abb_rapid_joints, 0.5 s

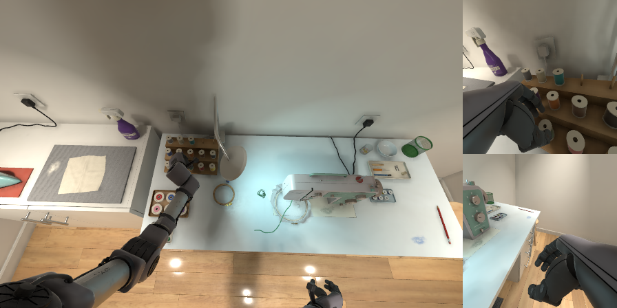R joints -39 15 119 151 58 -71, 250 -313 889, 40 11 -91, 23 -97 -1, 33, tips 15 22 124, 23 71 126, 5 70 125, -11 40 66, -27 38 59. L joints 7 5 61 -32 -40 90, 514 377 842, 29 -16 -94, -45 -89 1, 33, tips 15 -23 124, 23 -71 126, 5 -71 125, -11 -40 66, -27 -38 60. Torso joints 724. Base. Head 22 63. Camera 218 24 1737, 42 17 -89, 38 -93 0
T_ROB_R: MoveAbsJ [-39.4,15.1,118.9,151.0,58.2,-71.5], vmax, fine, tool0;
T_ROB_R: g_MoveTo 33.5;
T_ROB_R: Set_thumb [14.9,22.4,124.4];
T_ROB_R: Set_index [22.6,71.2,125.7];
T_ROB_R: Set_middle [5.0,70.5,125.0];
T_ROB_R: Set_ring [-11.3,39.9,65.8];
T_ROB_R: Set_little [-27.0,37.5,59.2];
T_ROB_L: MoveAbsJ [7.0,5.2,61.0,-31.7,-40.1,90.4], vmax, fine, tool0;
T_ROB_L: g_MoveTo 32.6;
T_ROB_L: Set_thumb [15.4,-23.3,124.0];
T_ROB_L: Set_index [22.6,-71.2,125.6];
T_ROB_L: Set_middle [5.0,-70.6,125.0];
T_ROB_L: Set_ring [-11.3,-40.1,66.2];
T_ROB_L: Set_little [-27.1,-37.8,59.6];
Set_torso [724.3];
Set_base [0.0,0.0,0.0];
Set_head [22.0,63.0];

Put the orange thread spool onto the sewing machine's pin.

T_ROB_R: Set_thumb [15.2,21.7,124.4];
T_ROB_R: Set_index [22.9,71.3,125.7];
T_ROB_R: Set_middle [5.0,70.1,125.0];
T_ROB_R: Set_ring [-11.4,39.9,65.8];
T_ROB_R: Set_little [-27.4,37.7,59.0];
T_ROB_L: MoveAbsJ [9.7,7.5,64.2,-26.2,-44.5,85.7], vmax, fine, tool0;
T_ROB_L: g_MoveTo 32.7;
T_ROB_L: Set_thumb [15.5,-23.4,124.0];
T_ROB_L: Set_index [22.3,-71.4,125.6];
T_ROB_L: Set_middle [5.0,-70.6,124.9];
T_ROB_L: Set_ring [-11.3,-40.1,66.3];
T_ROB_L: Set_little [-27.2,-37.9,59.5];
Set_base [0.0,-0.1,0.0];
